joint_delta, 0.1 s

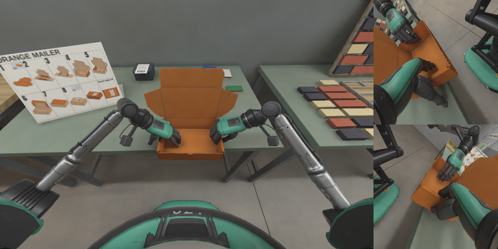R joints 12 36 -14 113 79 -85 -60, 375 -136 877, 1 15 -99, 1 99 15, 4, tips 15 38 123, 20 57 125, 4 57 125, -12 58 121, -27 59 109. L joints 24 37 -33 115 66 -85 -45, 372 98 863, 1 10 -99, 0 99 10, 96, tips 15 12 123, 21 -105 125, 4 -106 125, -13 -107 121, -28 -104 102. Torso joints 291. Base. Head 0 48. Camera 111 -1 1338, 61 0 -79, 0 -100 0

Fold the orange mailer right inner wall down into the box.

R499497497494496505496496t501513496i500493498m500497499r500498499l500498499 L506497486490485491504500t500500500i500498500m500502502r500500500l500500501 B500500500
